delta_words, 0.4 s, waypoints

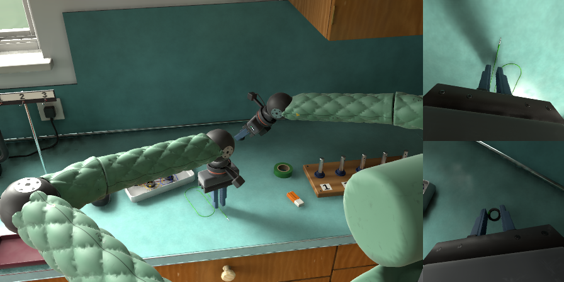R 91 836 1277, -57 74 35, 52 0 86, 28. L 8 868 958, 0 100 0, -90 0 -44, 13. Camera 889, -1 56 83, 100 2 0

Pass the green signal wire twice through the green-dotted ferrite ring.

R right 3 up 25 near 3 tipaway 0 close 28 L down 9 near 1 tipaway 0
